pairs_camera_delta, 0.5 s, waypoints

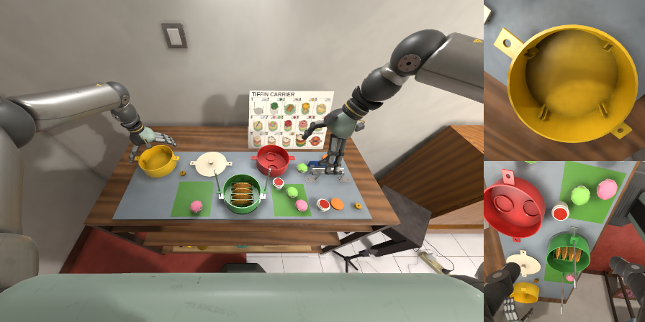R 244 -44 556, -38 60 71, 25 80 -54, 96, tips 0 -57 145, 23 100 131, 0 56 146, -23 102 129. L -415 -41 779, 4 58 81, -82 49 -31, 126, tips 0 99 129, 23 -97 132, 0 -97 132, -23 -96 132. Base. Head 0 52. Camera 695, 0 -61 -79

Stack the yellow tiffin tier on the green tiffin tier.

R: position x=+0 y=+0 z=+0 grip=+1 thumb thumb_x=+0 thumb_y=-1 thumb_z=+0 index index_x=+0 index_y=+3 index_z=-3 middle middle_x=+0 middle_y=+0 middle_z=+0 ring ring_x=+0 ring_y=+0 ring_z=+0 | L: position x=-1 y=+27 z=+30 rotation rx=+0.4 ry=+0.4 rz=-0.3 thumb thumb_x=+0 thumb_y=+1 thumb_z=+0 index index_x=+0 index_y=+0 index_z=+0 middle middle_x=+0 middle_y=-1 middle_z=+0 ring ring_x=+0 ring_y=-1 ring_z=-1 | base forward=+0 left=+0 turn_left=+0.0 | head pan=+0.1 tilt=+0.0
